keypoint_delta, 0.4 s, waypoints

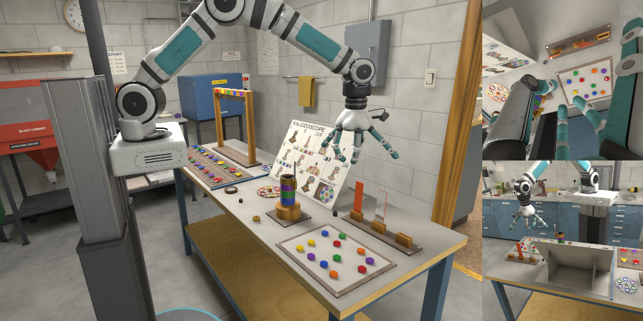R 322 293 844, -2 100 -1, -68 -2 -73, 37, tips 0 -27 147, 113 -36 129, 16 22 146, -16 22 146, -112 -36 129. Base. Camera 535, -2 32 95, 100 6 0

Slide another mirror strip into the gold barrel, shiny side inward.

R581536452510499486495501520t500500500i500500500m500500500r500500500l500500500 B500500500
